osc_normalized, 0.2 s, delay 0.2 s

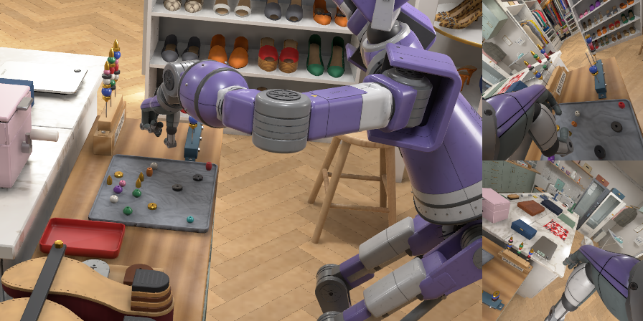R 516 -323 422, 0 0 -100, 100 0 0, 96, tips 15 -12 123, 21 106 124, 4 106 125, -13 107 122. L 554 90 107, 2 -2 -100, -59 81 -3, 16, tips 17 -25 107, 17 -68 108, 7 -44 74, -10 -40 66. Base. Camera 343 1640 879, 2 -89 -46, -99 -7 9

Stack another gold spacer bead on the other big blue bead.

[0.000, 0.000, 0.000, 0.000, 0.000, 0.000, -1.00, 0.000, 0.000, 0.000, 0.000, 0.000, 0.000, 0.000, 0.000, 0.000, 0.000, 0.000, 0.000, -0.001, 0.221, -0.121, -0.005, -0.001, -0.058, 0.66, 0.000, 0.000, 0.000, 0.000, 0.000, 0.000, 0.000, 0.000, 0.000, 0.000, 0.000, 0.000, 0.000, 0.000, 0.000]
